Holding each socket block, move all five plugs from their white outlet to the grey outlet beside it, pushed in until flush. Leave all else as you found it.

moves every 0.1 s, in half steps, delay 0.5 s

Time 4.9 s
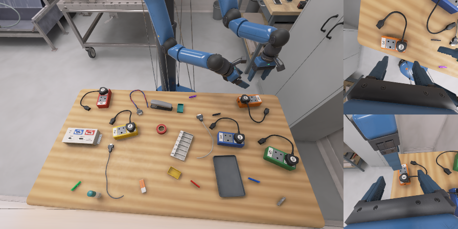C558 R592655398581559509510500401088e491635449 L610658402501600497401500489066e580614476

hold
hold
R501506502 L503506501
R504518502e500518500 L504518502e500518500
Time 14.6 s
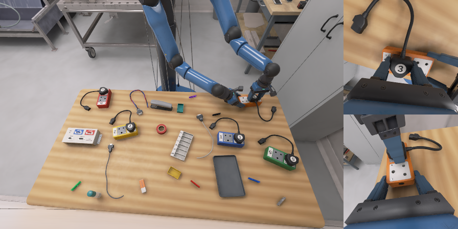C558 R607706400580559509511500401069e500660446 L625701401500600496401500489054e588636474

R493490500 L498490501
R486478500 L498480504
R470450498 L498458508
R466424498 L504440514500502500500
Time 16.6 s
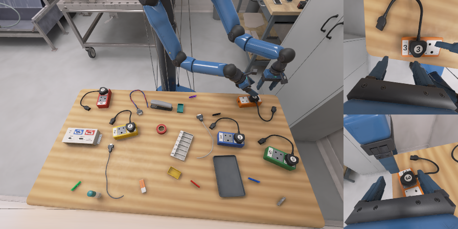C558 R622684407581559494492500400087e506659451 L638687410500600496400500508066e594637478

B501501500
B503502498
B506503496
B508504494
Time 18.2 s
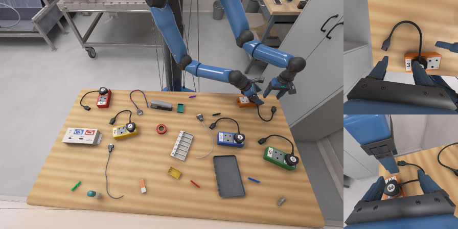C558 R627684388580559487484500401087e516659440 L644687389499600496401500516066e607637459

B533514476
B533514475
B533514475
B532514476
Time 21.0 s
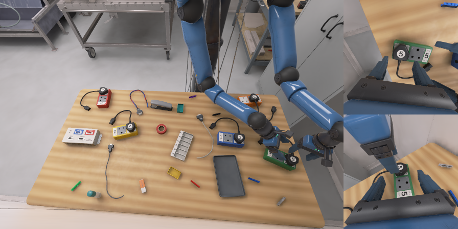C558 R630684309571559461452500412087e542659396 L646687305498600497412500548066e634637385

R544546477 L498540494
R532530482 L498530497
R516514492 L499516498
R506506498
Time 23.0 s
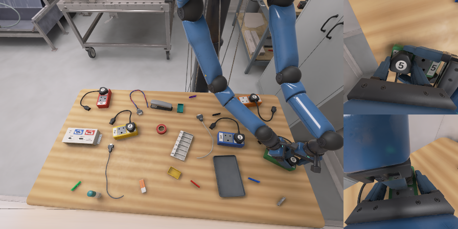C558 R644701303572558462454500411076e553648386 L645701302499600496412501548054e633634383

hold
L497502502503498501500
hold
hold
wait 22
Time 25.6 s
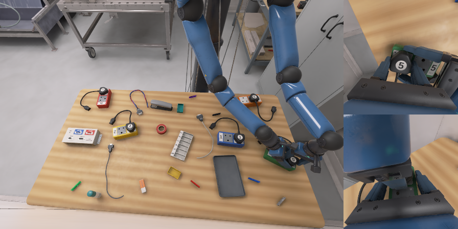C558 R644701303572558462454500411076e553649386 L645701302499600496412501548054e633634382

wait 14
R500516496502504503500 L498500504501500502500
R500524496503504505500 L498496504
R500528496 L498488504501498502500
R500528496503504508500 L497478502499498503500
L497466502
L497456502
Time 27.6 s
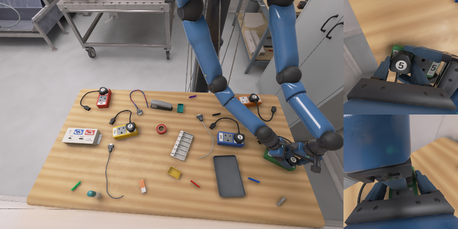C558 R644701303572558462454500411076e553648385 L645701302498600496412501548054e633634383

R495524496 L496450500504496500500
R493524497501508509510 L494446502
R493522497502508506506 L493448500
R494524499 L493454500503496501500
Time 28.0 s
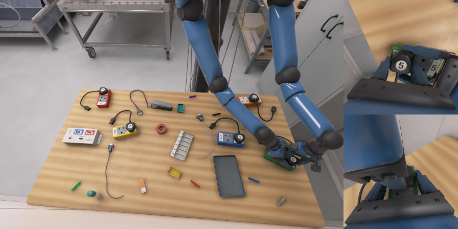C558 R644702303573558464455502411077e553648385 L645700302497600495413500549055e634636384

R496528498 L493462500
R502520503503504508500 L489474498
R497524507 L487476499
R488526510 L482476502
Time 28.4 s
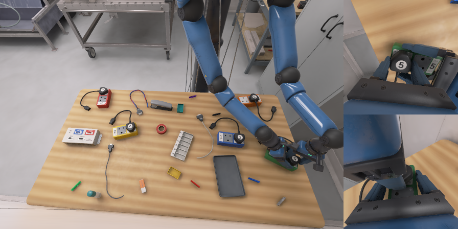C558 R644699302574556463455500411078e552649386 L646696302498600496413501549055e633636384

R461534525503504508507 L471476506
R436540538 L463476512
R428546543 L456476516
R434540542 L457478518
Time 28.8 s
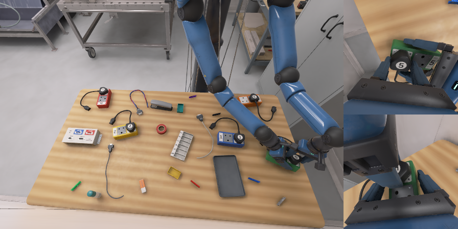C558 R643700302574556462454501411087e552650386 L646694303500600496413501549054e633636384

R458514524 L462496519
R478512514501500497460 L480496510
R493508507501500497460 L490496504
R498506504502500499460
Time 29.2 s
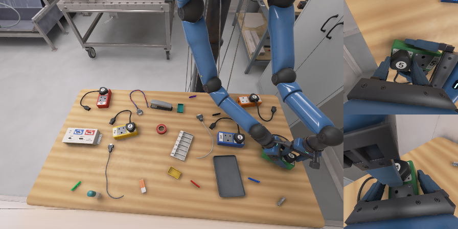C558 R634704307571559462453500412084e544658395 L639693306499600497413500549055e629641387

L498488501
R500502504501500497460
R499504506499500498490 L497490502502500506500
R498504504499500498490 L497490499503500508500
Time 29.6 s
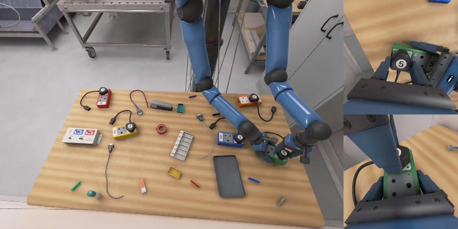C558 R626706311571559461453499412084e539661399 L632693309501600496412502548054e626644390

R500504504501500497490
R500506504
hold
hold
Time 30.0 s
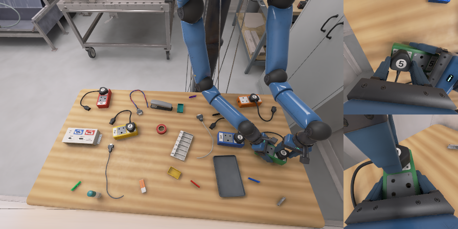C558 R626706311571559461452500412075e539661399 L633693309500600496412502548054e626644391

L498492501
hold
hold
hold
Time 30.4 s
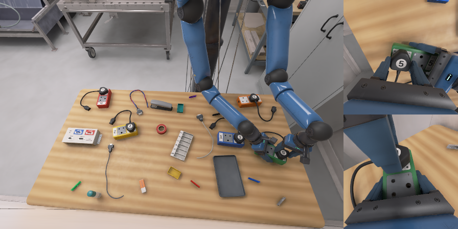C558 R626706311571559461452500412075e539661399 L632693309499600498412500548054e627644390

hold
R512506500 L510494494
R526506493 L525494487
R543508485 L542496481
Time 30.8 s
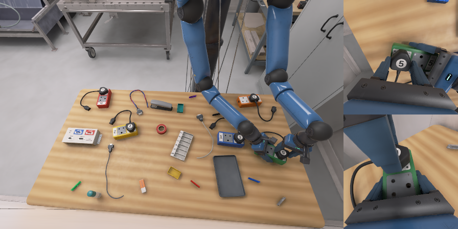C558 R626706311571559461452500412075e539661399 L632693309499600497412500548054e627644390

R551510480500498500513 L551498475
R546508483 L545498478
R532506491 L533496484
R515504498 L515498493
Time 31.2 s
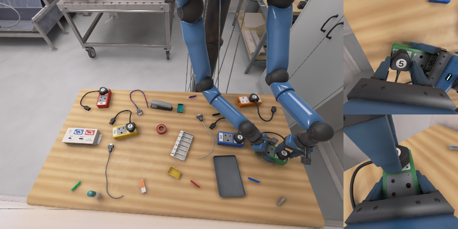C558 R629706310571559461452500412075e542660397 L635693308499600498412500548054e628642388

L502500499
L497506502
R499496503 L498518501499498498512
R500488500 L499520503499500498500
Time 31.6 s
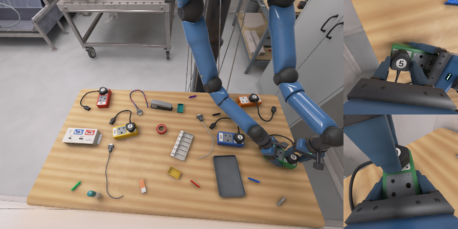C558 R639708305571559461452500412077e550653389 L645694303498600498412499548054e633636384

R502480499 L499516503
R503478498501500502500
R502478496 L499506503
R504484495501500502500
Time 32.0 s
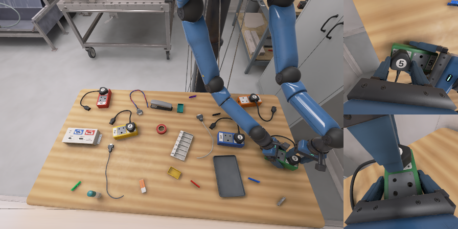C558 R639708305571559462452500412088e550652389 L645696303499600497412500547054e633635383

R506492494502500503500 L498502501
R507496496 L499510498
R505500497501500502500 L498516497
L499512498
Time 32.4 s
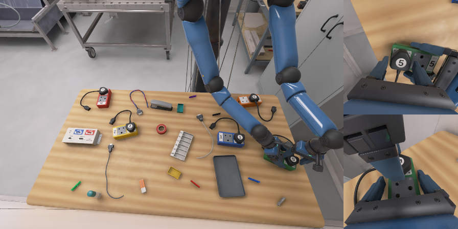C558 R640704305571560462452500412088e550652389 L645698303498600497412500548066e633635383

hold
hold
hold
hold
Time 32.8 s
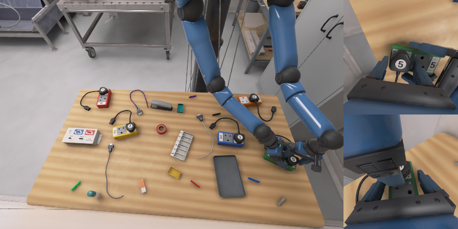C558 R641703304569561463452500412088e552650387 L645700302498600497412500548066e633635383

hold
L497500499
hold
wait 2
R501498497500502500500 L502498499500502500500
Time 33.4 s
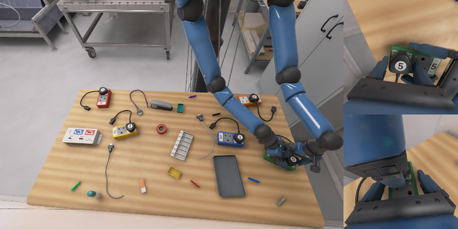C558 R641703304569561463452500412088e552650387 L645701302498600497412500548066e633635383

R501498494498504501460 L502498496500504500460
R501498497498504501460 L501498497500502500460
R500500500500502500460 L500498500500500500460
L500498500500500500460
R500498500500500500460 L500498500500500500490
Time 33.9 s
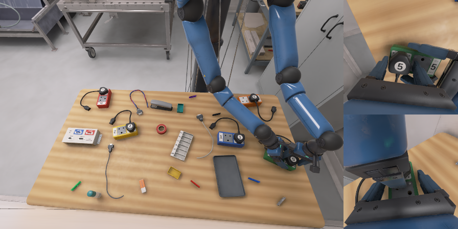C558 R641703303569562462452500412088e552650387 L645701302498600497413500548066e633634383

R500498500500500500460 L500498500500500500490
R499498498500500500490 L500498500500500500490
R498498501500500500490
R498498501500500500490
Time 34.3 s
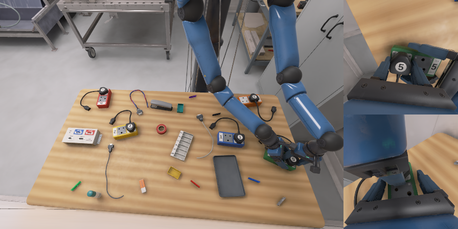C558 R641703303568562461450500413071e552650387 L645701302498600497413500549054e633633382

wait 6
R500506500501500502500 L501496502
R500514500502500503500 L501494502498500501500
R498518501 L499486503
R497522499503502505500 L499476503
L497464502
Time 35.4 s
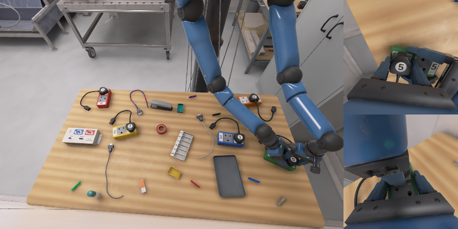C558 R641703303568562461450500413069e552650387 L645701302498600497413500549054e633633382

R496524500 L497456502
R496520500 L497454502
R497512502500500500500 L498464501503500501500
R497506502 L499484498
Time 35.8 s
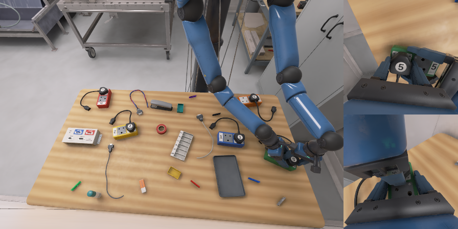C558 R642702303569561461451500413070e553650387 L645700302498600496413501549054e633634383

R497500502499500498500 L499492498
L499496498502500499500
hold
hold
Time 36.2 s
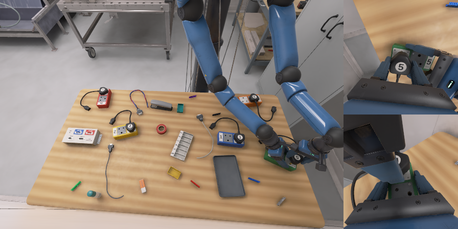C558 R642703303568563461450500413069e553649386 L645692302498600496413500549054e633634383

hold
R500498500499500498515 L499498503
hold
L497498502
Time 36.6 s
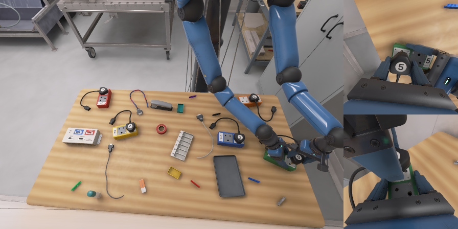C558 R641703303568562461450500413069e552650387 L645691302498600497413500549054e633634382

R498498501
R495500503 L495498503
R488502507 L492498505
R468508520 L481500512
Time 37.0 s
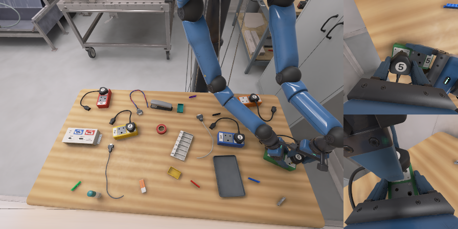C558 R641703303568562461450500413073e552650387 L645691302498600497413500549054e633634383

R448514530 L470502516
R442514532 L458500524
R449512528 L453502527
R468510520 L463504521
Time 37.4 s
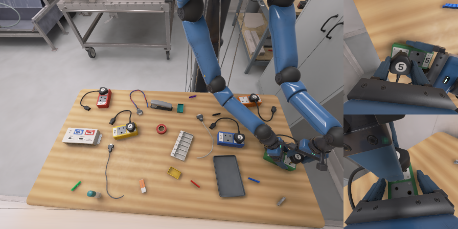C558 R640703304568562461450500413084e551651388 L644691302498600497413500549054e632635383

R485504510500500500460 L480504513
R497502502500500500460 L492504505
R500502500500500500460
hold
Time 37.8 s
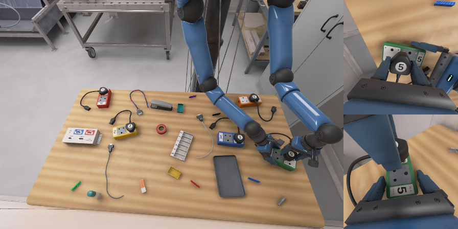C558 R628706310568562461450500413084e542660397 L635692307499600497413500549054e628642388

R498498501500500500460
R498498501500500500490
R500498500500500500490
R500498500500500500490
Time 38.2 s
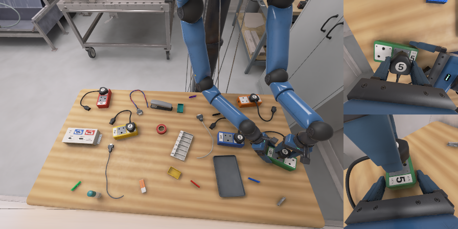C558 R626707311568562461450500413079e540661399 L632693309498600497413500549054e627643390

hold
hold
hold
hold
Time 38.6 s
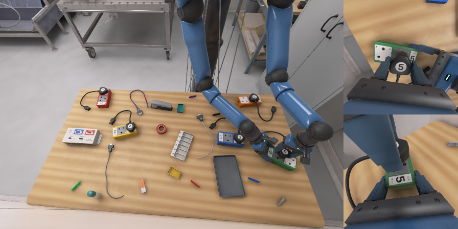C558 R626707311568562461450500413070e540661399 L632693309498600497413500549054e627643390

hold
R501496502
hold
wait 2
R498500501 L498502501
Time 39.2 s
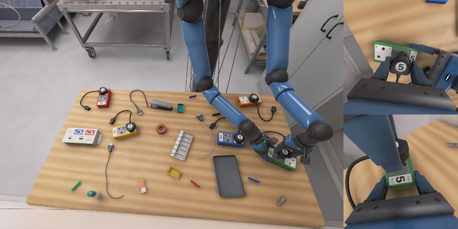C558 R626707311568562461450500413070e540661399 L632693309498600497413500549054e627643390

R498502501 L497506499
L497508499
L499510498
L500516500
L500520500
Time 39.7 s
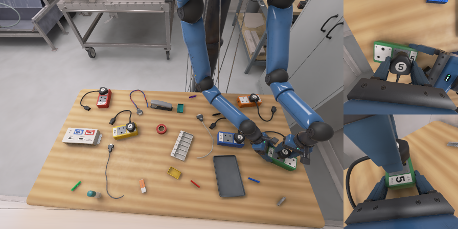C558 R626707311568562461450500413070e540661399 L632693309498600497413500549054e627643390

L500528500
L500532500
L499536498
L499540498
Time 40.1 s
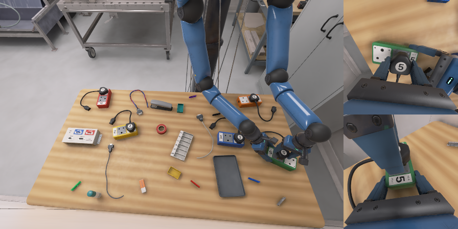C558 R626707311568561461450500413070e540661399 L632695309499600497413500549054e627643390

L500534500
L500530500
L500530500498500501500
L500526500
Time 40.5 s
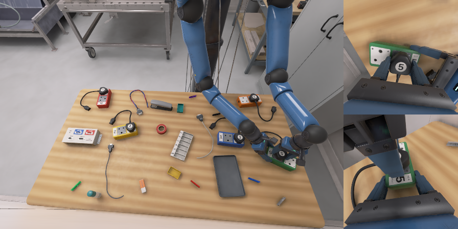C558 R626707311568562461450500413070e540661399 L632700309499600497413500549054e627643389

L500514500
L500502500
L500496500
L500492500
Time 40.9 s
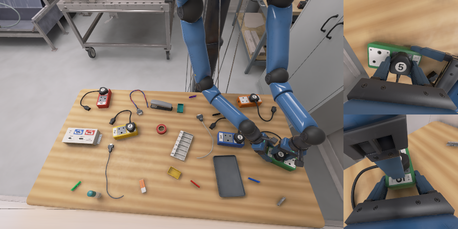C558 R626707311568561461450500413070e540661398 L632701308498600497413500549054e627643389

R501498502 L500494500
L498498501
R500496500
R500496500
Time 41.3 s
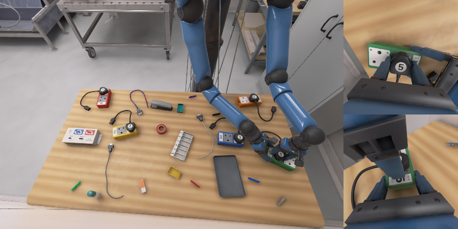C558 R626707311568562461450500413070e540661399 L632701308498600497413500549054e627644390

hold
L500500500
hold
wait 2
R501498502500500500512 L498500501498500501512
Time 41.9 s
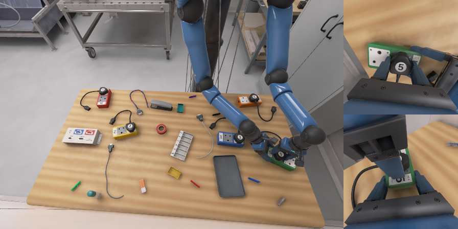C558 R626707311568562461450500413070e540661399 L632701308498600497413500549054e627644390

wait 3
L500500500500500500500
hold
R497496502 L500494500
R493488504 L501488502
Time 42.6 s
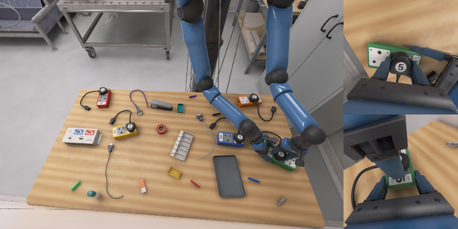C558 R627707311568562460450500413082e540661399 L632701308498600497413500549054e627644390

R483470511 L503474505
R470444516 L505456508
R472430513500492500500 L515444509500494500500
R487426501501480502500 L531442509500480500500
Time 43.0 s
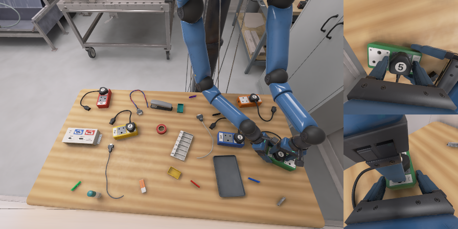C558 R626706311568562461450500413082e540661399 L632701308498600497413500549066e627644390

R508438486502470499506 L545458504500468500500
R529456475501460497500 L554482499502460499500
R531472474500460496500 L546498497503464501500
R519482481498470494500 L528504499500474500500
